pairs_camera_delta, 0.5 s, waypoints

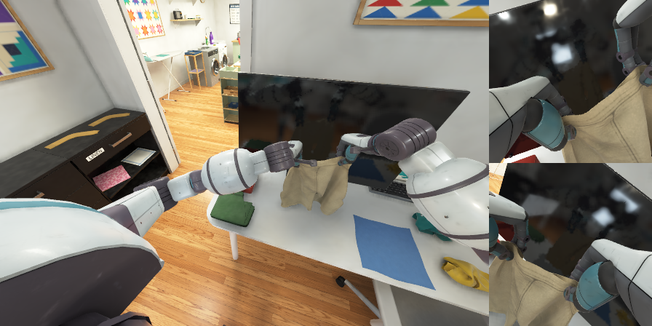R 386 -6 649, 5 63 77, 3 -77 63, 0, tips 23 55 150, 25 74 155, 5 65 152. L 236 2 726, 37 54 76, -24 84 -48, 0, tips 21 -53 151, 28 -71 155, 5 -67 153. Base. Head 25 43. Camera 1080, 0 -73 -68

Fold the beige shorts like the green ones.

R: position x=+25 y=-21 z=+24 rotation rx=+0.1 ry=-0.2 rz=-0.1 thumb thumb_x=+2 thumb_y=+26 thumb_z=-12 index index_x=+4 index_y=-27 index_z=-11 middle middle_x=+1 middle_y=-6 middle_z=-2 | L: position x=+14 y=-47 z=+4 rotation rx=+0.7 ry=+0.0 rz=+18.5 thumb thumb_x=+5 thumb_y=-26 thumb_z=-12 index index_x=+1 index_y=+23 index_z=-10 middle middle_x=+1 middle_y=+7 middle_z=-4 | base forward=+0 left=+0 turn_left=+0.0
